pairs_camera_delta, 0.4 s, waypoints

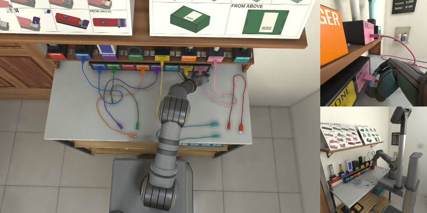R 196 -161 1217, 8 -49 87, 100 4 -7, 6, tips 15 25 91, 15 50 92, 5 38 53. Base. Camera 1145, 0 -29 -96

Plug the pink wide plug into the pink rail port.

position x=+3 y=-2 z=+1 rotation rx=+0.2 ry=-6.2 rz=-9.9 grip=-6 thumb thumb_x=+3 thumb_y=+23 thumb_z=-15 index index_x=+6 index_y=-22 index_z=-18 middle middle_x=+0 middle_y=+0 middle_z=-1 | base forward=+0 left=+0 turn_left=+0.0
